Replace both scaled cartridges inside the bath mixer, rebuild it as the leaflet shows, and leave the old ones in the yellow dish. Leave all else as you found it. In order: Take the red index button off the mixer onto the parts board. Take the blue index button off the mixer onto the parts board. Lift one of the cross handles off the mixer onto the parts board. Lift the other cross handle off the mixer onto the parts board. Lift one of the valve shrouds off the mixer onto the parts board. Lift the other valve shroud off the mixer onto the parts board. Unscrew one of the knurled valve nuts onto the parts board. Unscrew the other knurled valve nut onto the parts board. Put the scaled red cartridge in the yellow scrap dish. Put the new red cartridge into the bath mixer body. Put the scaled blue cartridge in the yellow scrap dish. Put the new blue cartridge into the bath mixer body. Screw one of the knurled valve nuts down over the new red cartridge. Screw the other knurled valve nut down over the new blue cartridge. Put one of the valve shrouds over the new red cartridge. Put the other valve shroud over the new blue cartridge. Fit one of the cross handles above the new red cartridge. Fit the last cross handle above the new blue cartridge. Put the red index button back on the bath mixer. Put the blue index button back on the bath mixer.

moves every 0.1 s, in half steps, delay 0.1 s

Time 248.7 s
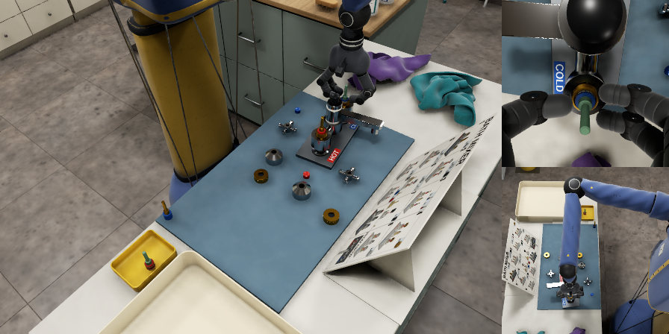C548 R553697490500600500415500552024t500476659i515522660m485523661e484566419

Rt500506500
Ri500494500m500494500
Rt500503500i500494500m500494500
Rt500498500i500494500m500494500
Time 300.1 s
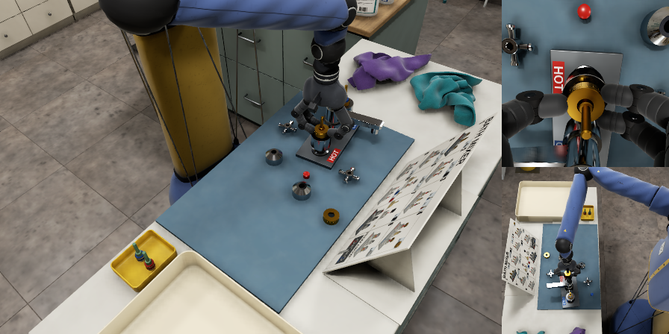C548 R533699458500600500426499567029t500472659i515524660m485523660e452569401

R496498504498598500500e487524495
R496498504500592500500t500505498i500499499m500498499
R496498504500558500500t500502500i500499500m500499500
R496498504500514500500t500499500i500501500m500501500
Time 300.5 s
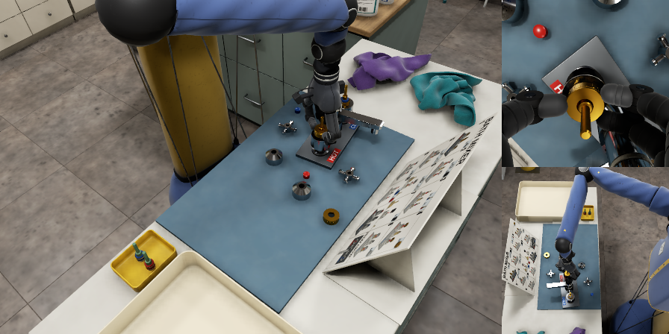C548 R533698458500600500477500597030t500471659i515524659m485523660e450573401

R497498506500466500500t500498500i500503500m500502500
R496498504500426500500t500497500i500504500m500503500e506482501
R498498504500408500500i500503500
R502498504500404500500t500500499
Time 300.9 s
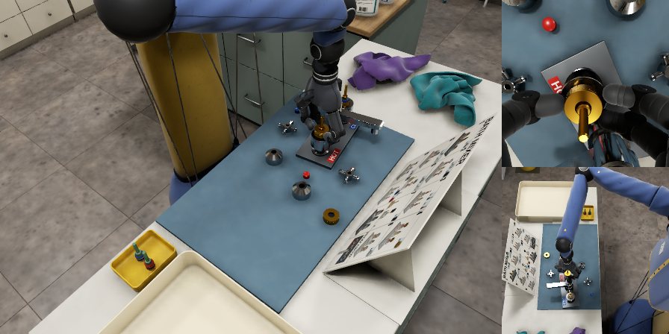C548 R533698458500600500444499583036t500468660i515527660m485525660e451571401

R500498504500404500500e508476503
R500498502500404498500
R500496502500404498500
R498498502500406500500t500501500m500502500e513474507
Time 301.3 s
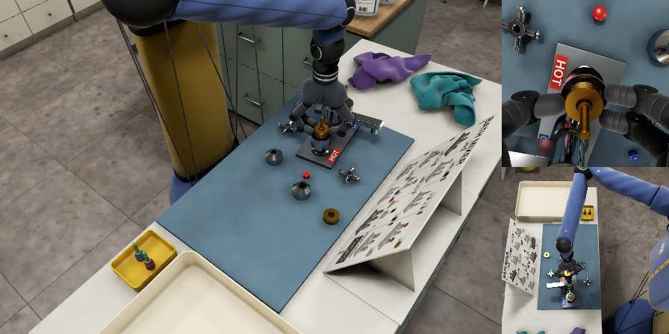C548 R533699458500600500403500524036t500468659i515528660m485526660e453565402

R500498504498418500500t500508499i500496500m500497500
R502496504500454500500t500503499m500497500
R500498504500486500500i500501500m500499500
R498498502t500501499i500500499m500500499
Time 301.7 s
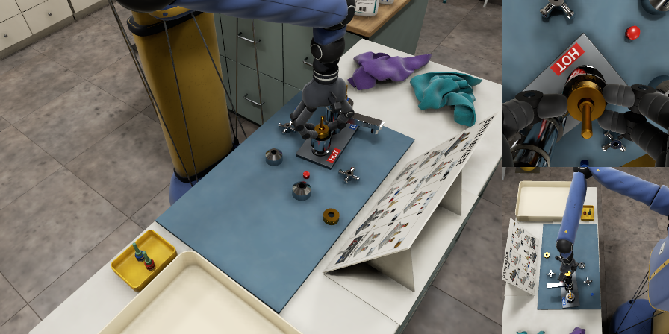C548 R533699458500600500403500477032t500471659i515526660m485524660e456560403

R498498502500514500500t500504499i500498499m500499499
R498498502500552500500t500506498i500496499m500497499
R500498502500584500500i500497499
R498498502500596500500t500507498i500496499m500497499
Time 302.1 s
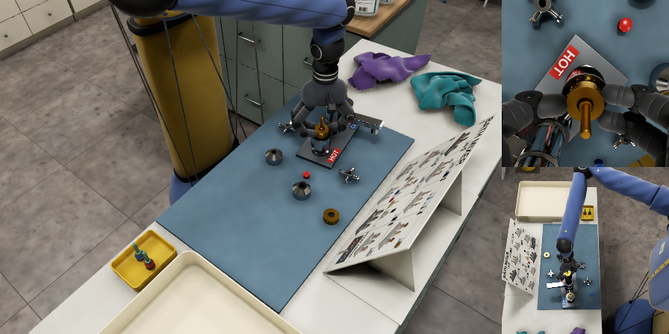C548 R533699458500600500400500501030t500471658i515525659m485523659e455562403

R498498502500598500500
R496498502500598500500
R496498502498598500500e492520497
R496498502498596500500
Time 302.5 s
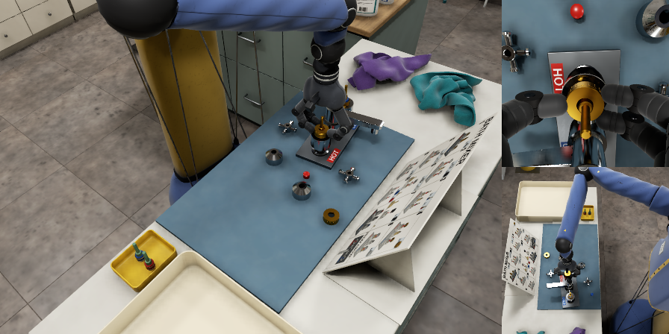C548 R533699458500600501426500568030t500471659i515524659m485522659e452569401

R496498504500598500500
R494498505500576500500t500503499i500499500m500499500e490524497
R494498505500536500500t500500499i500500499m500499500
R496498504500488500500t500499500i500502500m500501500
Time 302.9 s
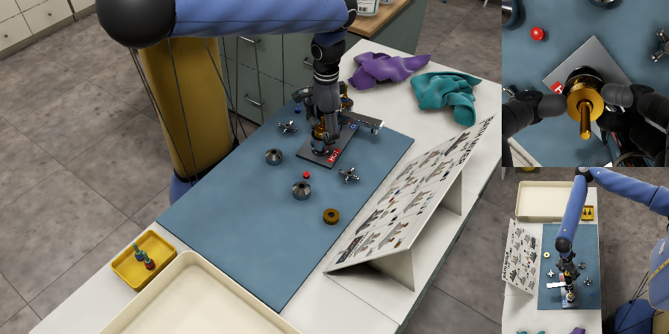C548 R533699458500600500478500598031t500470659i515524659m485523659e450573401

R496498504500442500500t500498500i500503500m500503500
R498498504500414500500e508476501
R502498504500404500500t500499500
R502498504498404500500
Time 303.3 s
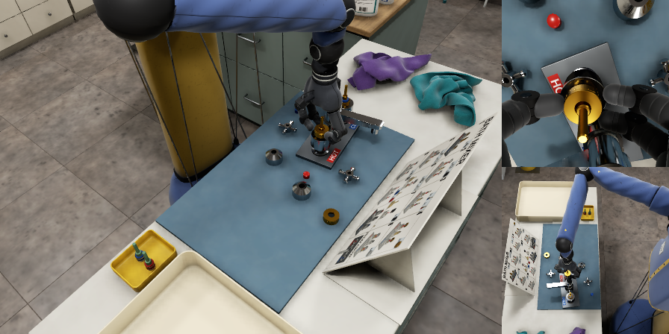C548 R533699458500600500430500571036t500468659i515527659m485525659e452569401

R500496504500404500500
R500498502500404500500e511474505
R500496502500404500500
R500496504500406500500t500505499i500499501m500499501
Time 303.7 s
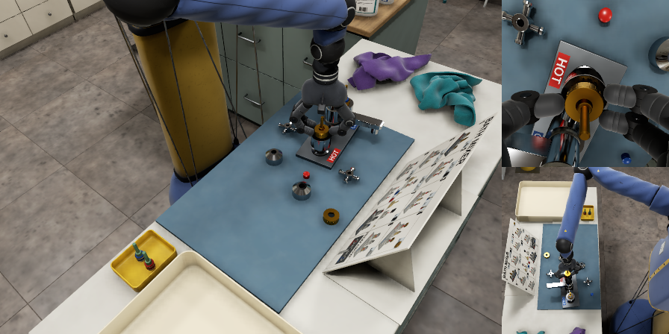C548 R533699458500600500401500515036t500468659i515527659m485525659e454565402

R498500504500434500500t500504499i500500501m500500501
Rt500505499i500499500m500499500
Rt500506498i500497499m500497499
Ri500496498m500496498
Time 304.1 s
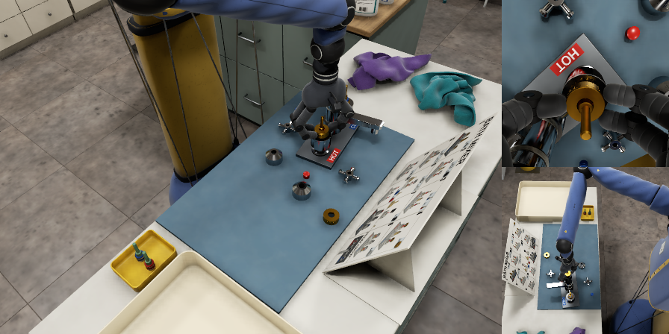C548 R533699458500600500403500477032t500471659i515527660m485525660e455561403

R498496502500530500500t500506498e492506497
R498496502500570500500t500506498i500497499m500497499
R498496502500594500500
R498498502500600500500
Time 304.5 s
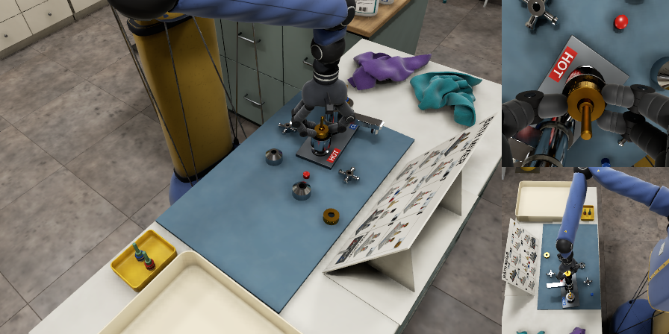C548 R533699458500600500400500510030t500472659i515525659m485523659e454563403

R498498502498598500500t500507497e487528493
R496498502498598500500
R496498504500598500500e487526495
R496498504500598500500
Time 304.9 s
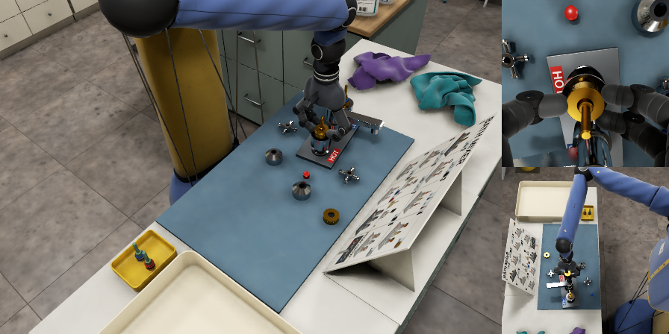C548 R533699458500600500432500574029t500472659i515525659m485523659e452569401

R494498505498592500500t500505498m500499500
R494498505498558500500t500502499i500499500
R494498505500514500500t500499500i500501500m500501500
R497498506500464500500t500498500i500503500m500502500
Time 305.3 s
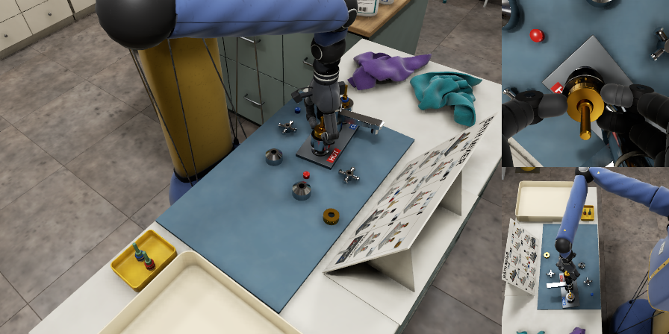C548 R533699458500600500478500597030t500471659i515524659m485523659e450574401

R498498504500426500500t500498500i500504500m500503500
R500498504500408500500i500502500e510472501
R500498504500404500500i500501500
R500498504498404500500t500500499
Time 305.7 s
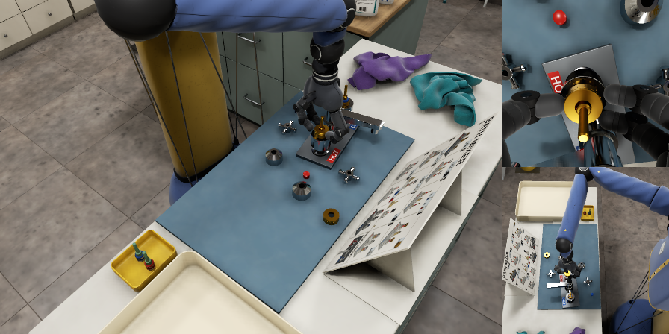C548 R533699458500600500430500571036t500468660i515527659m485526660e451570401

R500498504500404500500e511476505
R500498502500404500500
R500496502500404500500t500501500
R498496504500418500500t500507500i500496501m500497501e506478503
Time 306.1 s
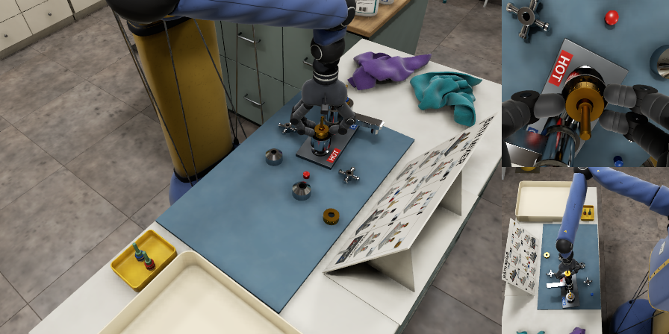C548 R533699458500600500400500506036t500468659i515527659m485526660e454564402

R500496502500454500500
R500498502t500501500i500500501m500500501
Rt500502498i500500499m500500499
R498500502500514500500t500504497i500498498m500498498
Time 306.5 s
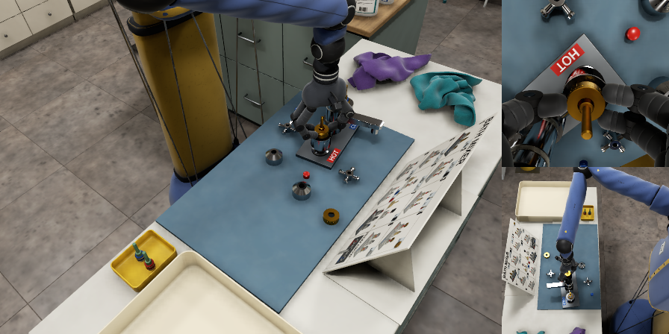C548 R533699458500600500403500476032t500470659i515526660m485524661e456560403

R498498502500550500500t500506497i500497498m500497498
R498498502500584498500
R498498502500598498500t500507498i500496499m500497499
R498498502500598500500
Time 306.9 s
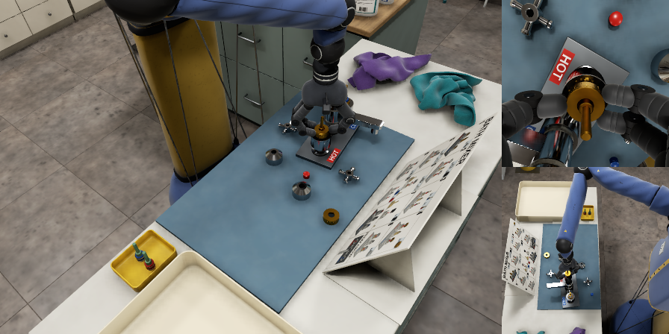C548 R533699458500600500402500519031t500471658i515525659m485523659e454564402

R498498502500598500500
R496498502498598500500e492520497
R496498504500598500500
R496498504500598500500e490526497
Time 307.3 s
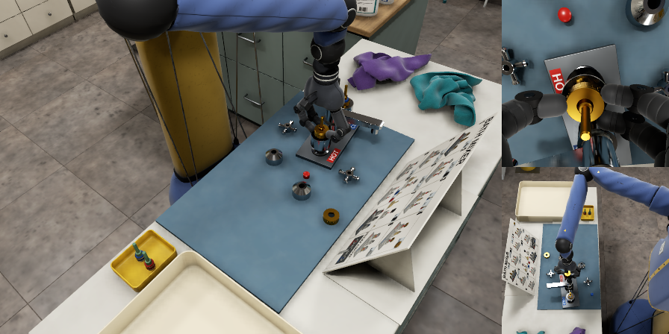C548 R533699458500600500439500580030t500471659i515524659m485523659e452570401

R494498505500576500500
R496498504500536500500
hold
hold
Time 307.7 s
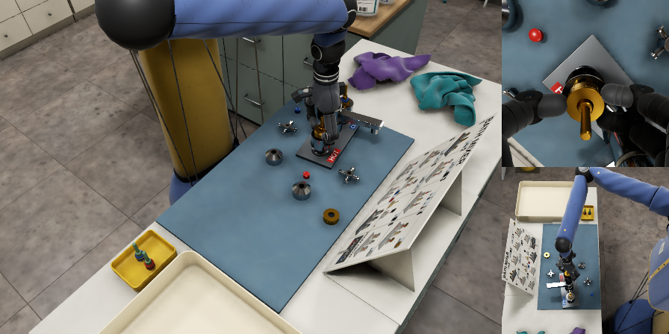C548 R533699458500600501478500598030t500471659i515524659m485523659e450574401

R500498504
hold
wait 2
R500498502
hold
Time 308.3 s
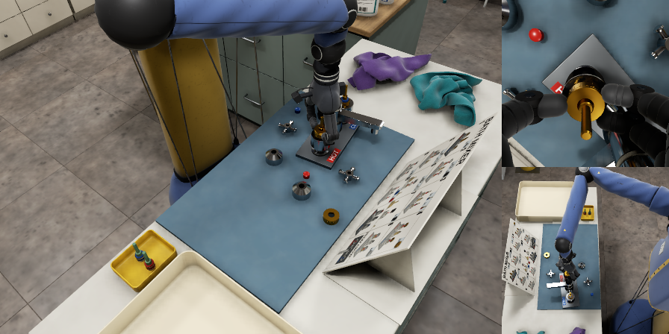C548 R534699458500600501478500598030t500472659i515525659m485523659e450574401

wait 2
Rt500505498
R497498506t500503499i500498500m500499500
R495498507498494500500t500499500i500500501m500501500
R495498507498460500500t500499500i500502500m500502500
R497498506500424500500t500498500i500503500m500503500
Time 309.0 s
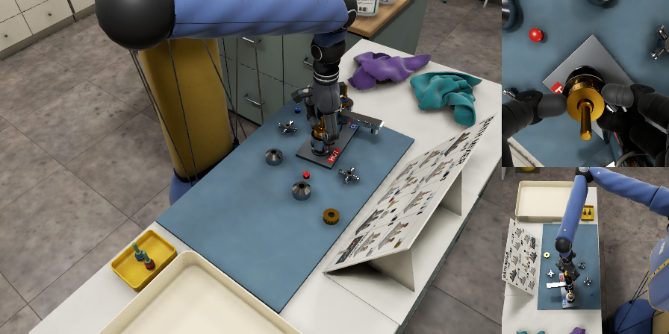C548 R533699458500600500477500597031t500470659i515525660m485523659e450574401

R498498504500408500500e508476501
R500498504500404500500
R500496504500404500500
R500496504500406500500t500501499
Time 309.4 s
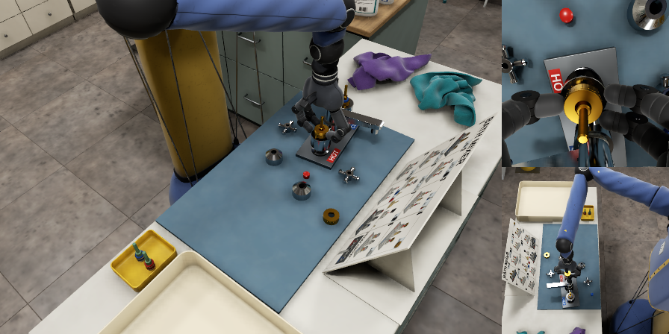C548 R533699458500600500423500564036t500468659i515528660m485526659e452569401

R500498502500404500500e511472505
R500498502500404500500
R500496502500418500500t500502500i500495500m500497501
R500496504500454500500
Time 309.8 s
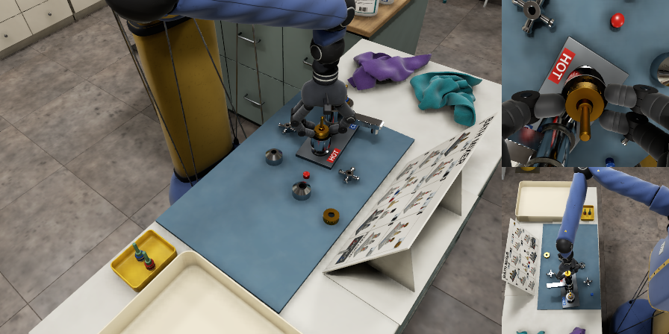C548 R533699458500600500400500497036t500468658i515528660m485526659e454563403

R500498502t500502500i500501500m500501500
Rt500504499i500500499m500500499
R500498502500514500500t500507498i500498498m500498498
R500498504498550500500t500505498
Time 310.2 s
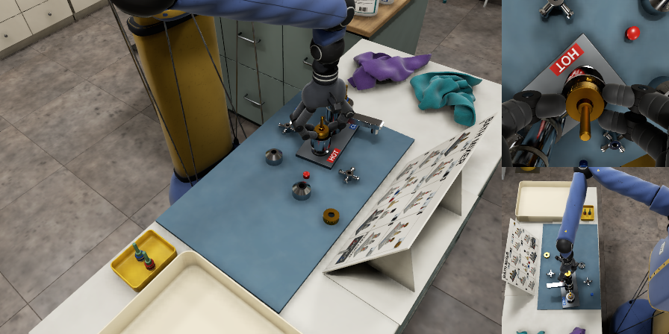C548 R533699458500600500403500477033t500470659i515526660m485525660e455562403

R498498502498584500500t500505498i500497499e487524493
R498498502500598500500t500506498i500496499m500498500
R498498502500598500500t500507497i500495498m500497499
R496498502500598500500e485530493
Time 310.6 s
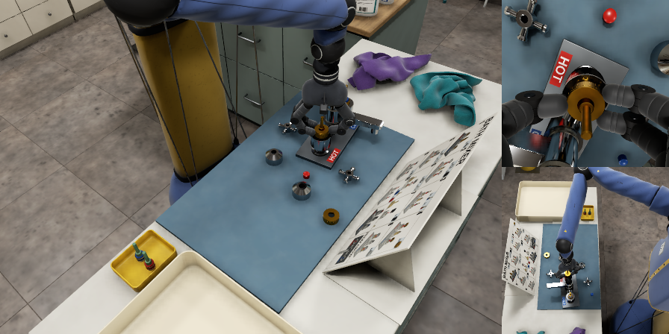C548 R533699458500600500404500528030t500472658i515525659m485523659e453566402

R496498502500598500500t500510496i500494498m500495498
R496498504500598500500
R496498504498598500500m500495499e490528497
R494498505498576500500t500505498i500497499m500498499
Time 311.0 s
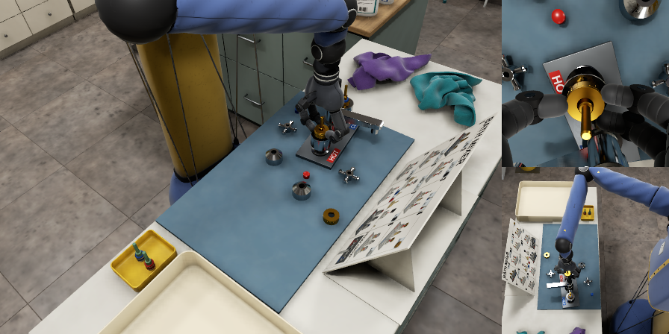C548 R533699458500600501447500585029t500472658i515524659m485522659e451572401

R494498505500536500500t500500499i500501500m500500499
R494500505500488500500t500498500i500502500m500502500
R494500505500442500500t500498500i500503500m500503500e506482501
R496498504500414500500t500499500
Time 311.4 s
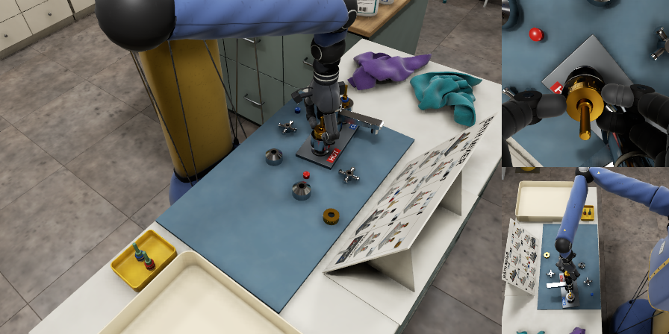C548 R533699458500600500473500596032t500470658i515525659m485523659e450574401

R500496504500404500500
R502496504500404500500
R502498504500404500500t500501499
R500498504498404500500e513472505
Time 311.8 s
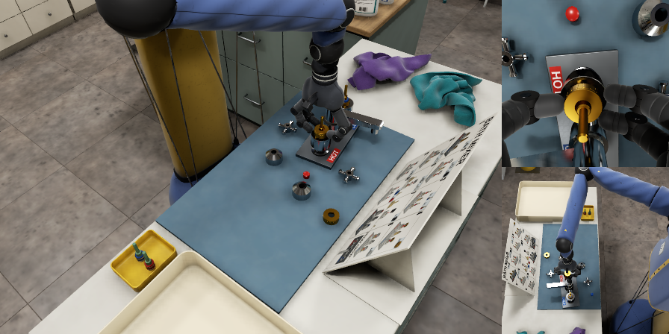C548 R533699458500600500413500549036t500468659i515527659m485525659e452568402

R500498502498404500500
R500496502500406500500t500502500i500499501m500500501
R498498502500434500500i500496500m500498501
R500496502500474500500i500496501
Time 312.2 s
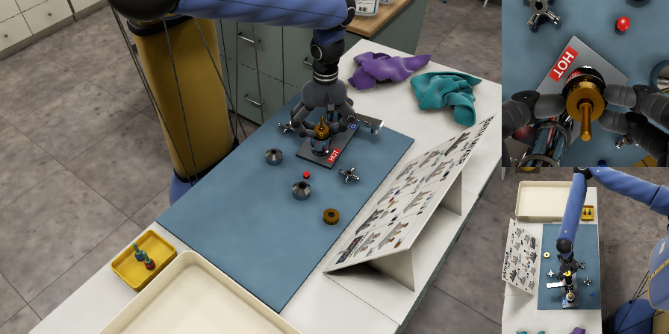C548 R533699458500600500401500488035t500469658i515527659m485525659e455563403

Rt500503500i500500499m500499500
R500498504500502500500t500506499i500499499m500498499
R500498504500530500500t500506498i500498498e496508498
R498498504500570500500i500498499
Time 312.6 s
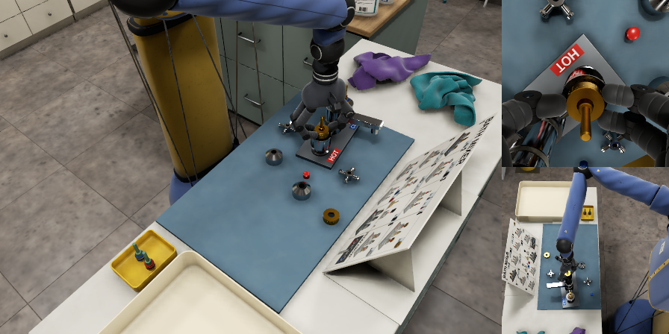C548 R533699458500600500403500477031t500471658i515526659m485524660e455562403

R498498502500594500500t500505498i500497499m500498499
R498498502500598500500
R496498502500598500500t500507497i500496498m500497498e487528493
R496498502498598500500
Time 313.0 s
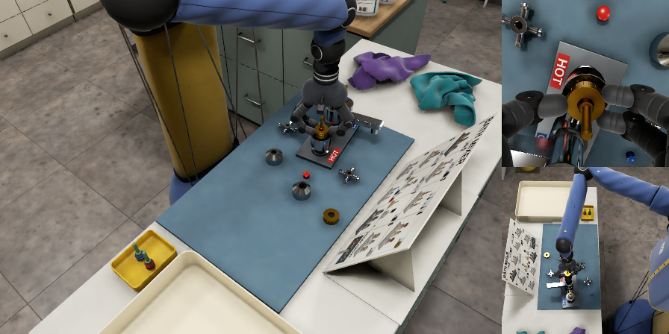C548 R533699458500600500407500537029t500472658i515525659m485523659e453568402

R496500504498596500500t500510496i500494498m500495498
R496498504500596500500m500495499e490528497
R496498504500590500500
R496500504500558500500i500495499
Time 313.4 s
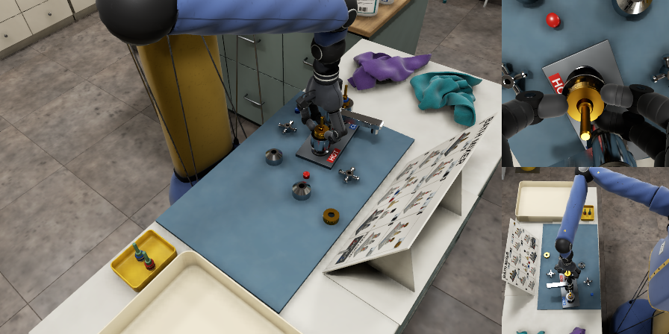C548 R533699458500600500463500593029t500472658i515524659m485522659e450574401

hold
hold
hold
R500498504t500509497i500496499m500496499
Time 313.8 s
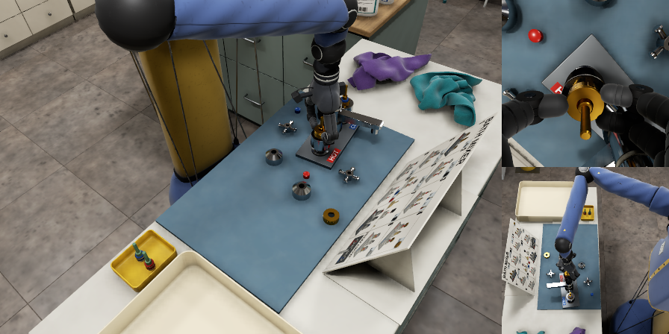C548 R533699458500600501479499598028t500472659i515524659m485522659e450574401

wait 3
R500498502
hold
R500498504
hold
R500498502500500500500
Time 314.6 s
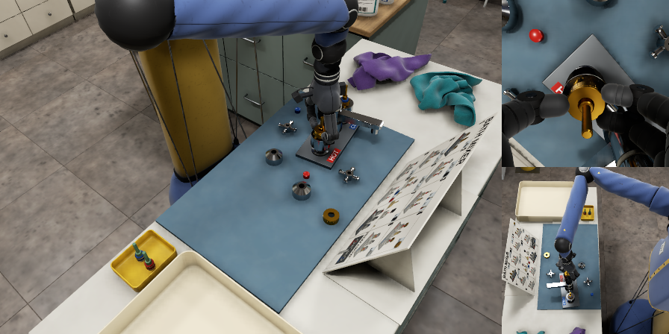C548 R534699458500600501479499598028t500473659i515525660m485523660e450574401

hold
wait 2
R496500504t500506497m500496498
R495500507498494500500t500502499i500498499m500498499
R495500507498460500500t500499500i500501500m500501500
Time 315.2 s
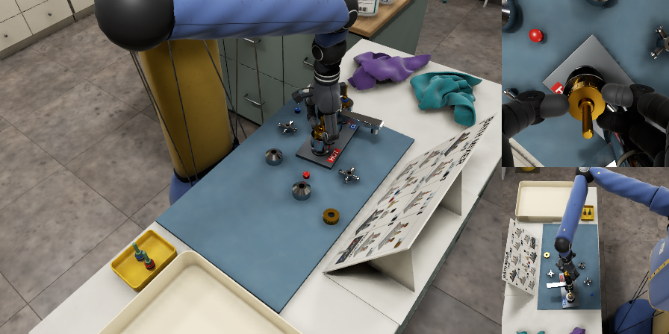C548 R534699458500600501479499598028t500473659i515525660m485523660e450575401

R495500507498424500500t500498500i500503500m500503500
R497500506498408500500t500498500i500504500m500504500
R499500506500404500500t500498500e508476501
R500498504500402500500m500502500
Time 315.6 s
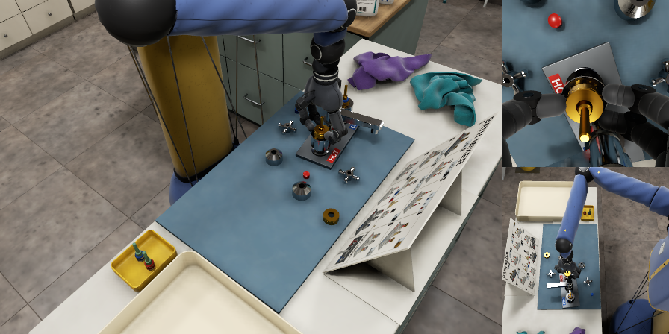C548 R533699458500600500437500578034t500469659i515527660m485525660e451572401

R500496502500402500500
R500498504500404500500e511474505
R500498502500404500500
R500496502500418500500t500503499i500495500m500496500
